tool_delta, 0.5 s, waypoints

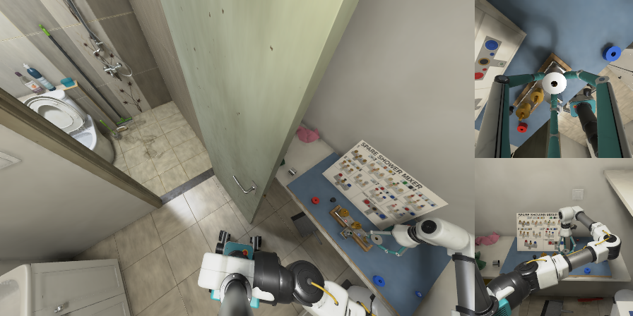R 666 866 55, 0 100 0, -74 0 -68, 44, tips 0 -27 198, 25 15 199, -25 15 199. Base. Camera 1831, -1 86 51, 100 1 0

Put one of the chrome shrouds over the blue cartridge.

R500501531500500500485t500519495i470485489m531483488 B500500500
